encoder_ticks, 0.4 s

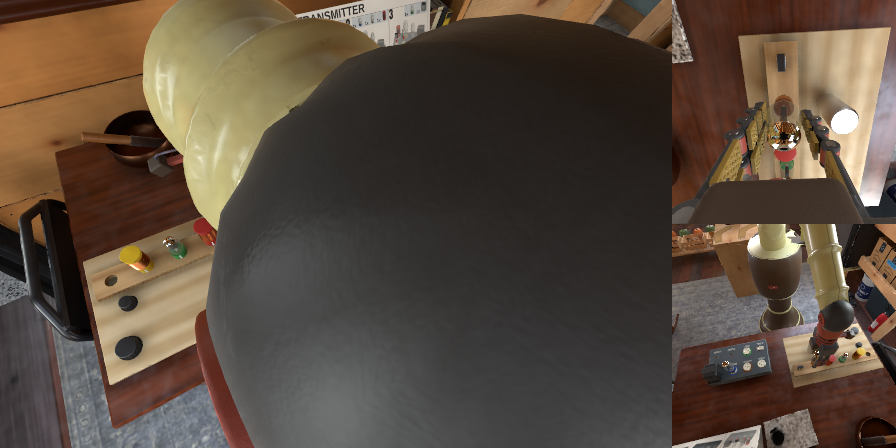R joints -22 47 19 61 0 53 95, 727 275 142, 1 0 -100, -96 -29 0, 44. Torso joints 255. Camera 381 184 707, 42 -17 -89, -19 -98 10
1803,2580,2264,2741,2046,2647,3127,44,255

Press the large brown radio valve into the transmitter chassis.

1877,2532,2269,2775,2047,2661,3053,36,255
